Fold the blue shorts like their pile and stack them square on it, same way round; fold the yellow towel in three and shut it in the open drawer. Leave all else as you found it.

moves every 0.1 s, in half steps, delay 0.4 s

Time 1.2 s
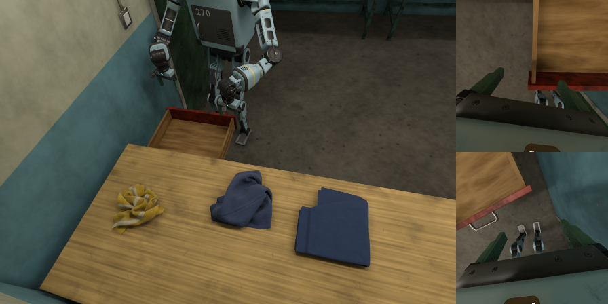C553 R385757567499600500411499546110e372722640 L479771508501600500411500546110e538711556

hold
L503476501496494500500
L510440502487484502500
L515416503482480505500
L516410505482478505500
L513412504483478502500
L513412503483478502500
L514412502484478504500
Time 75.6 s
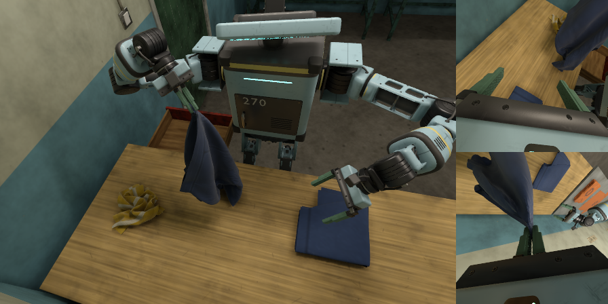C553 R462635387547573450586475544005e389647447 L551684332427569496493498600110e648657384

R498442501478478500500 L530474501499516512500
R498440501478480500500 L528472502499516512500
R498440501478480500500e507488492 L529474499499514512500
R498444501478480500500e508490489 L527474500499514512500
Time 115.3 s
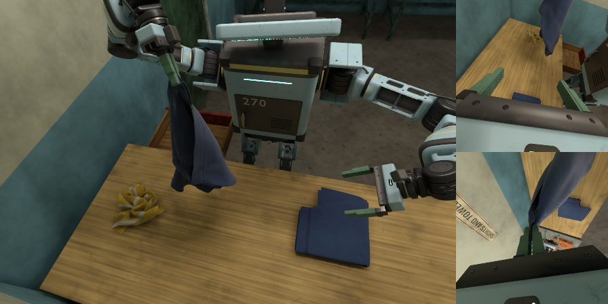C553 R459602375527575439518558579004e403611450 L565671332417553515518500598110e651658387

R500498500494488514500
R501498502493488513500
R501500502495488512500
R500500500496488513500
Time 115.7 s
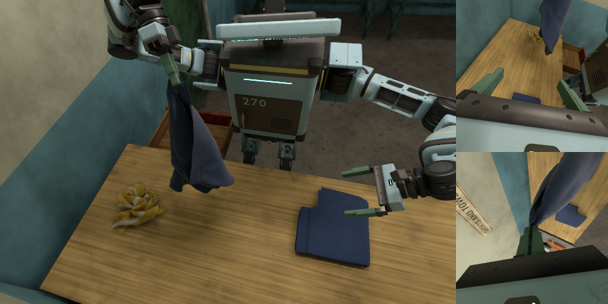C553 R459602375526575439505562578004e403611449 L565671332417553515518500598110e651658387

R500498500496488513500
R500498500495486512500
R500498500493486513500
R500500500494488514500
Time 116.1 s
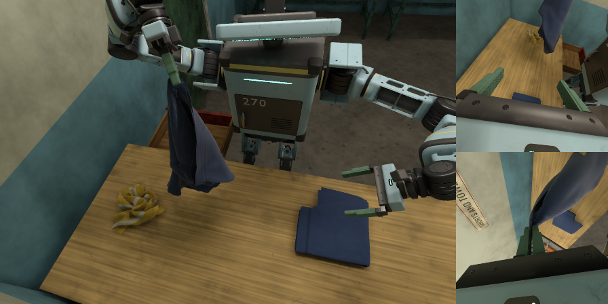C553 R459602375524574438491566575004e403611449 L565671332417553515518500598110e651658387

R501500502496488513500
R501500502496488513500
R500498500496488513500
R500498500496488513500
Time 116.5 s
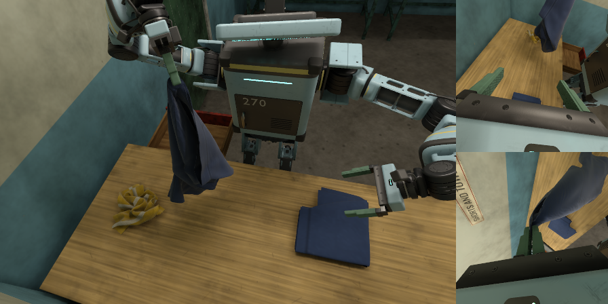C553 R459602375523574437477567571004e403611448 L565671332417553515518500598110e651658387

R500498500496488513500
R500498500495488512500
R500498500495488512500e500498504
R499498503496488513500
